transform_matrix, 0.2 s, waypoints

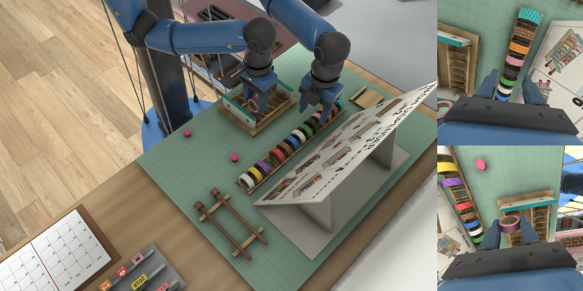R 445 -43 115, 0 -1 -100, -100 0 0, 42. L 569 61 90, 0 0 -100, 99 11 0, 54. Base. Camera 856 -507 832, -44 34 -83, 67 74 -5
right matrix: 0.001 -1.000 0.005 0.445 -1.000 -0.001 -0.007 -0.043 0.007 -0.005 -1.000 0.115; gripper: 0.042
left matrix: -0.107 0.994 -0.002 0.569 0.994 0.107 0.001 0.061 0.001 -0.002 -1.000 0.090; gripper: 0.054
base: 0.000 0.000 0.000

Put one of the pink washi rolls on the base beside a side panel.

right matrix: 0.001 -1.000 0.001 0.440 -1.000 -0.001 -0.004 -0.040 0.004 -0.001 -1.000 0.101; gripper: 0.038
left matrix: -0.021 1.000 0.001 0.572 1.000 0.021 -0.002 0.060 -0.002 0.001 -1.000 0.083
